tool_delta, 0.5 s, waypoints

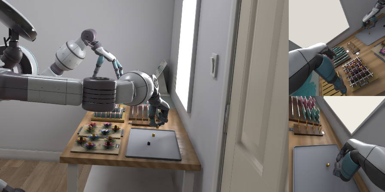R 99 480 1783, 0 100 1, 71 -1 70, 0, tips 25 44 133, 27 71 135, 9 56 78. L -199 296 2175, 0 100 0, -100 0 2, 119, tips 21 14 152, 30 -130 154, 6 -130 154. Camera 538, 1 18 98, 100 -7 0

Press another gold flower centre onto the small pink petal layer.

R693418501501500500500t501506498i501495497m500500500 L500500500
